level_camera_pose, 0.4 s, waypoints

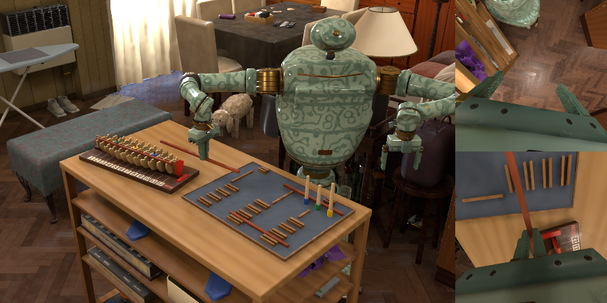R -95 894 1662, 1 100 0, -64 0 -77, 9. L 632 921 1626, 0 100 0, 100 0 0, 110. Base. Camera 1016, 0 47 88, 100 1 0
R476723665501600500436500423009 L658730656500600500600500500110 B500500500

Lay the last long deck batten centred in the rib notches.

R444717683500600500440500420000
